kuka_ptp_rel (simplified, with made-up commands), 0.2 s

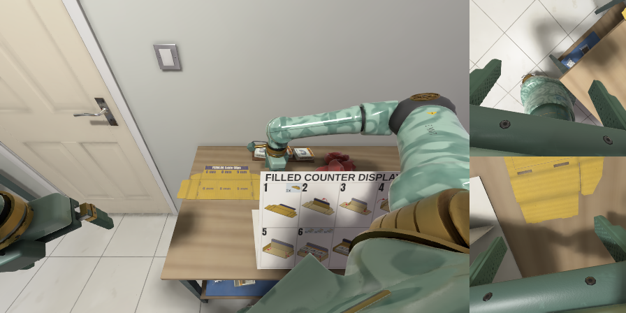R joints 108 73 -120 111 110 -84 3, 412 -388 95, -1 0 -100, 86 -51 -1, 110. L joints 99 43 -79 131 125 -120 128, 405 150 252, 25 -1 -97, 1 -100 1, 110. Torso joints 319. Base. Head -33 42. Camera 144 -46 562, 63 -41 -67, -54 -84 0

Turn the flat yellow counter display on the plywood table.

R: PTP_REL {A1 -4.59, A2 -2.10, A3 -1.33, A4 -2.58, A5 -4.91, A6 6.18, A7 0.43}
